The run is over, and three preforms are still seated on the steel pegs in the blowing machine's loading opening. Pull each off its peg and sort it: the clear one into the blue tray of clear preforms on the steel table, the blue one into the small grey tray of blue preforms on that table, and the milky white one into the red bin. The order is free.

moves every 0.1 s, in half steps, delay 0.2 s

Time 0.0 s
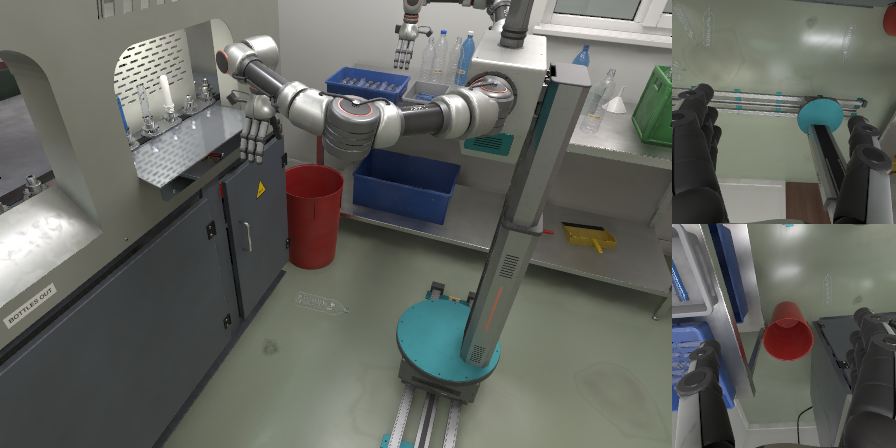C537 R578629710500600500464500407126t500425645i523574647m500574647r477574647e660569701 L458632509500600500536500593126t500576645i523426647m500426647r477426647e511591447

hold
R498500500
R494502497498498504500
R485506491495494510500e508510501
R475508488492490519500e510512501
R464508483490488527500e514516501
R452506476489486535500e518526502
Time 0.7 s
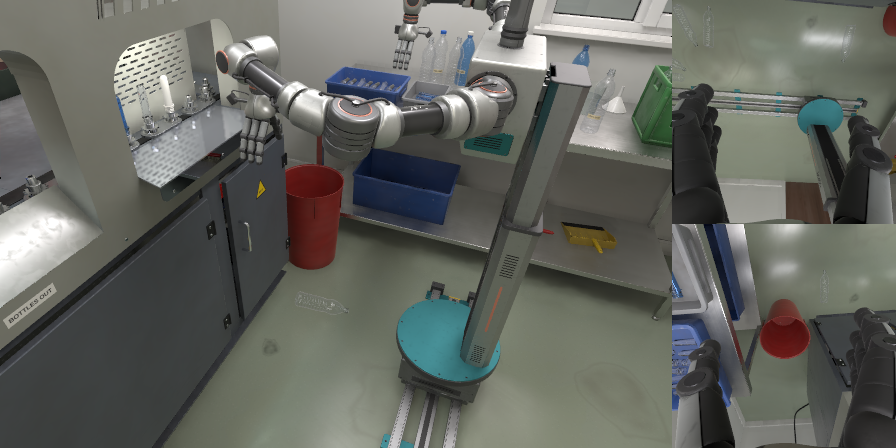C537 R575630709495600497467496406126t500425645i523574647m500574647r477574647e661570701 L458632509500600500536500593126t500576645i523426647m500426647r477426647e511591447

R441502471486484541500e518536504
R431496468486482549500e518540504
R423486467487484557500e520546504
R417472465488486563500e518552504
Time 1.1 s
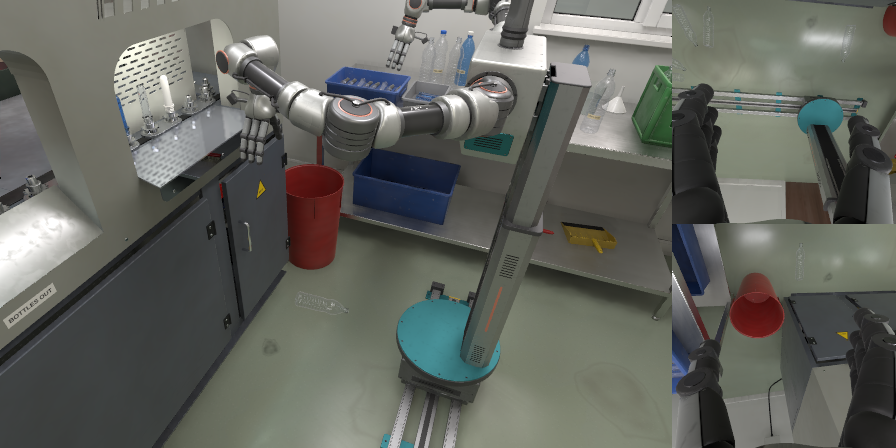C537 R563631703469594486481480404126t500425645i523574647m500574647r477574647e664576702 L458632509500600500536500593126t500576645i523426647m500426647r477426647e511591447

R411460470488490569500e517564507
R410448476492496571500e511566507
R410438484494502573500
R415432493494510573500e494566505
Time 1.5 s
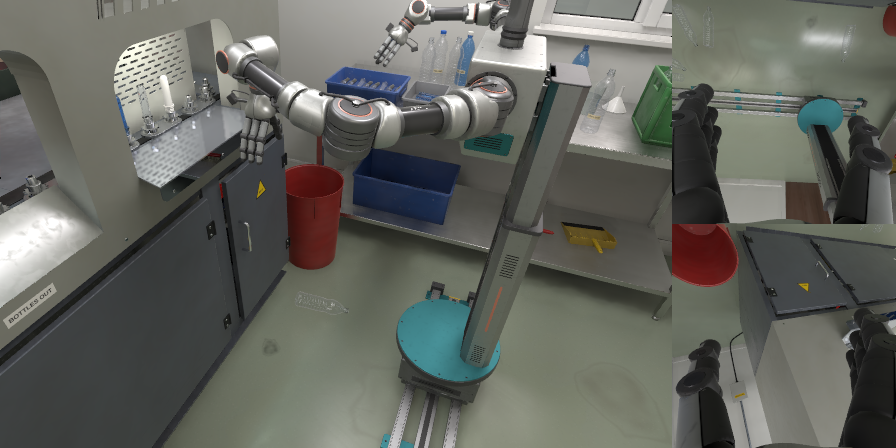C537 R544623696431568475503468405126t500425645i523574647m500574647r477574647e667588703 L458632509500600500536500593126t500576645i523426647m500426647r477426647e511590447

R422428507496520569500e486564505
R431432520497528562500e478562506
R438440530499536554500e470562505
R449458537500542542500e458564504
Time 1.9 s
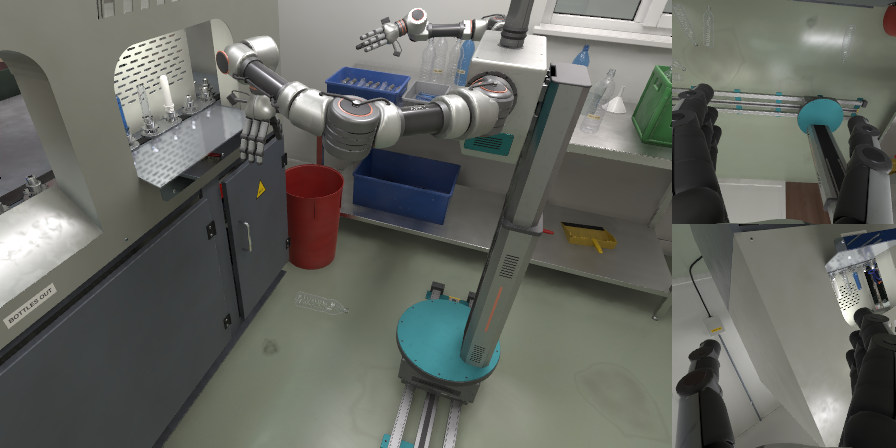C537 R527608696405525482510468406126t500425645i523574647m500574647r477574647e665601704 L458632509500600500536500593126t500576645i523426647m500426647r477426647e511591447

R455476536499544530500
R463496533500546518500
R468510527501546508500e446548501
R474528520500542496500e442544499
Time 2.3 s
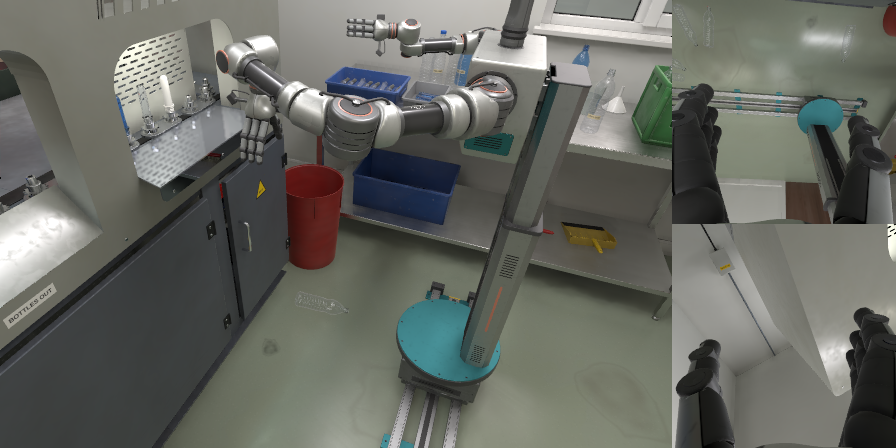C537 R516600705401498511490468406126t500425645i523574647m500574647r477574647e656612705 L458632509500600500536500593126t500576645i523426647m500426647r477426647e511591447

R479542510501538486500e442532499
R482546500504536480500e442522499
R487550491504530474500e442518497
R493550485503524470500e446512497
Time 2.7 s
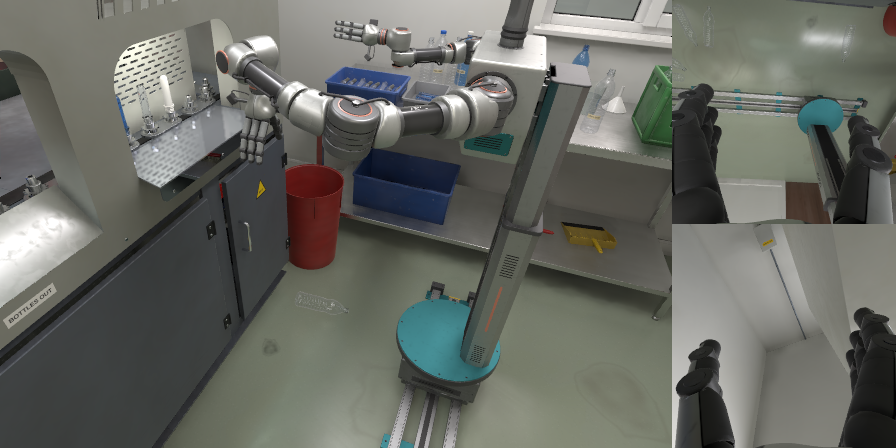C537 R511606709408503540461471413126t500425645i523574647m500574647r477574647e644619705 L458632509500600500536500593126t500576645i523426647m500426647r477426647e511591447

R496546480505520469500e452506498
R498540480507516469500e456504498
R502534480506512471500e462502497
R504526482504510478500e468500497
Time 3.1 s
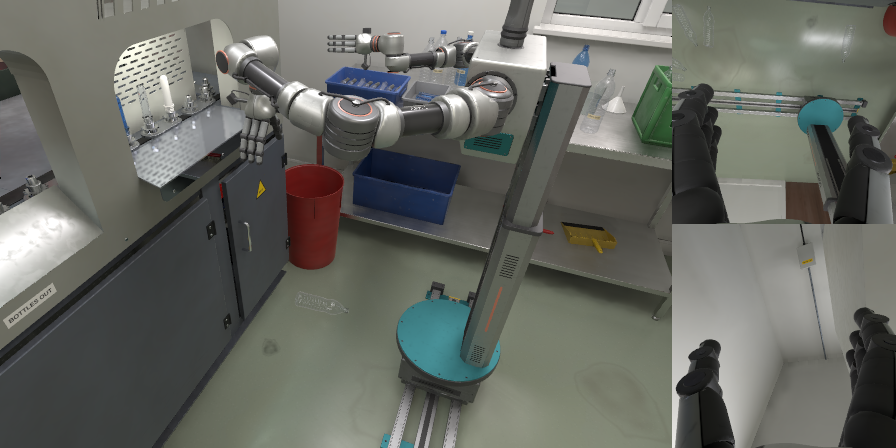C537 R510617706419519555442485420126t500425645i523574647m500574647r477574647e633621704 L458632509500600500536500593126t500576645i523426647m500426647r477426647e511591447

R503520486504506482500e476498498
R503512490503504488500
R501506494501502494500
hold
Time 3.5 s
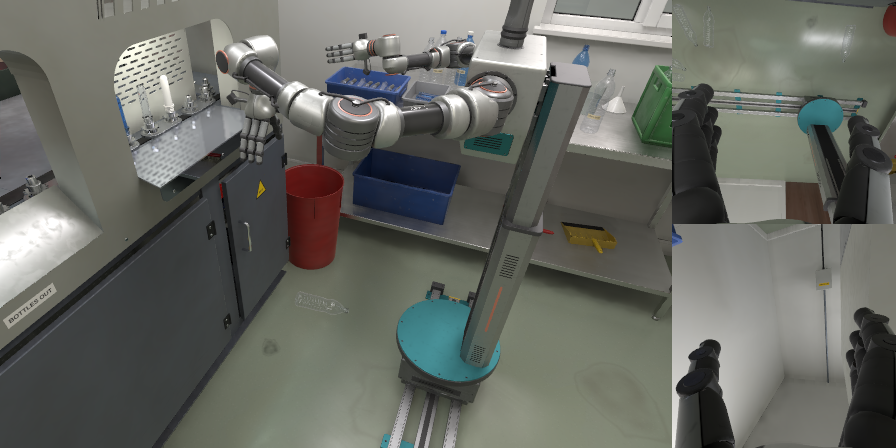C537 R511623703426530561436498423126t500425645i523574647m500574647r477574647e628621704 L458632509500600500536500593126t500576645i523426647m500426647r477426647e511591447

hold
R500500502
B500503504
B500510514
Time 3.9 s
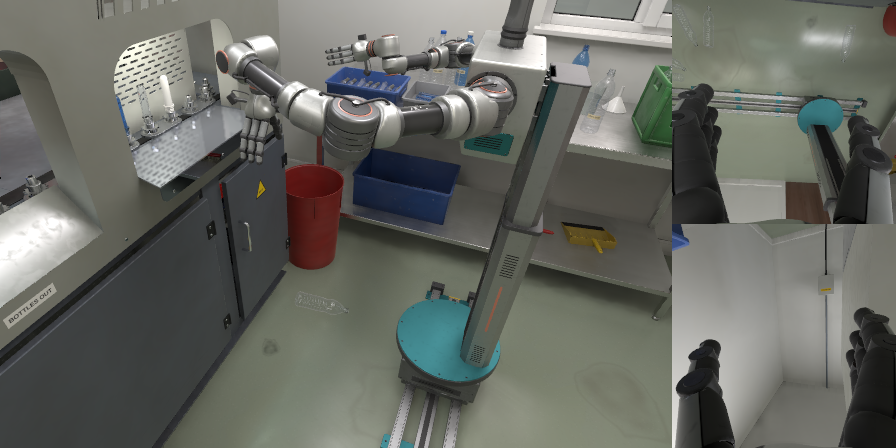C537 R511623702427531561435500424126t500425645i523574647m500574647r477574647e628621704 L458632509500600500536500593126t500576645i523426647m500426647r477426647e511591447

B500520528
B500530541
B501539552
B504545560
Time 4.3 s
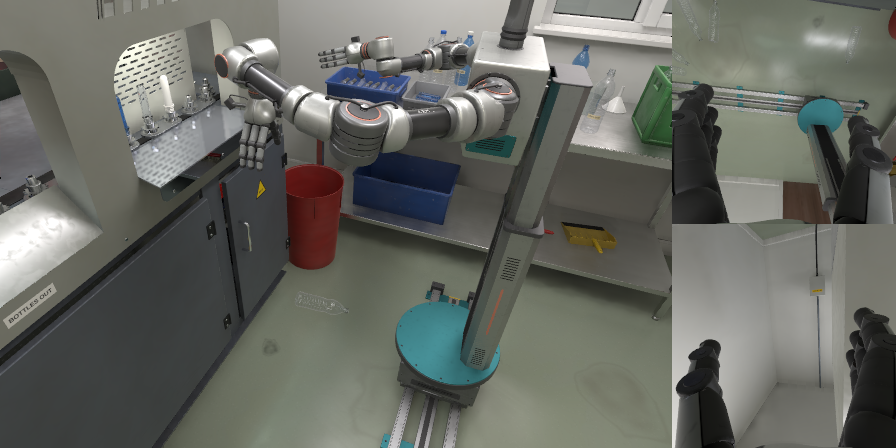C537 R497624687423531555441499419126t500425645i523574647m500574647r477574647e613621696 L459631490500600499529501596126t500576645i523426647m500426647r477426647e516591431

R499498494 B506550567
B508554572
B512555575
B516554574
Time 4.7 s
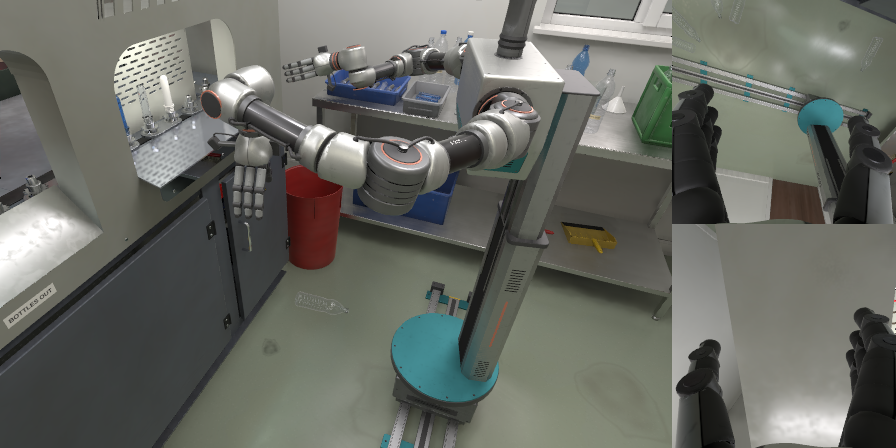C537 R462624636413531539459500409126t500425645i523574647m500574647r477574647e575621669 L465632436500600500509500600126t500576645i523426647m500426647r477426647e532591390

B518551571
B518546566
B518539559
R505498508500500500500 B517532550
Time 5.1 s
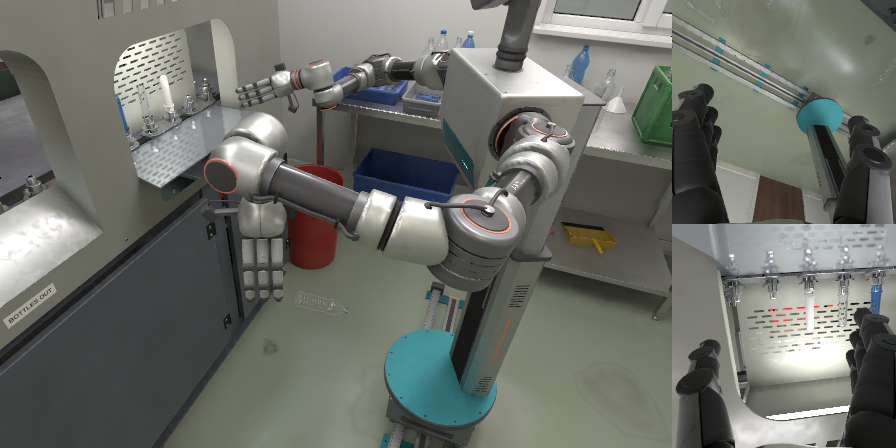C537 R432623575407531520479500402126t500425645i523574647m500574647r477574647e535621633 L478633380500600500487500599126t500576645i523426647m500426647r477426647e554591351

R503500508 B515524539
B511516527
B505508514
hold
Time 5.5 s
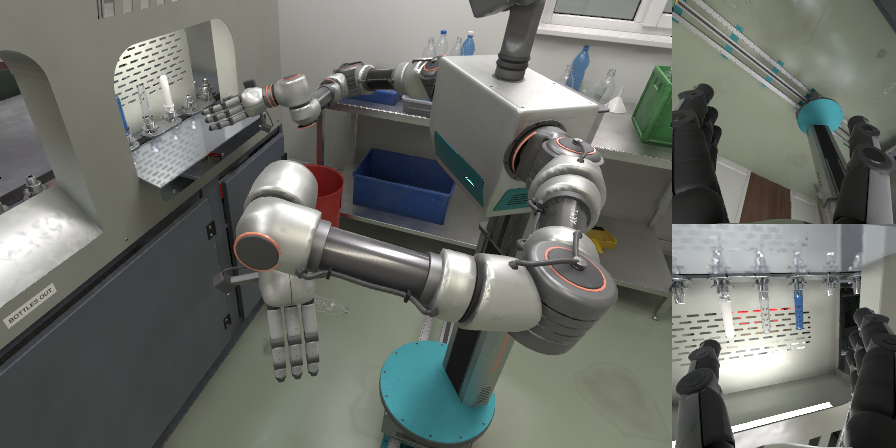C537 R419623540405531508491500400126t500425645i523574647m500574647r477574647e513621610 L489632352500600501475499597126t500576645i523426647m500426647r477426647e568591333

hold
hold
hold
hold
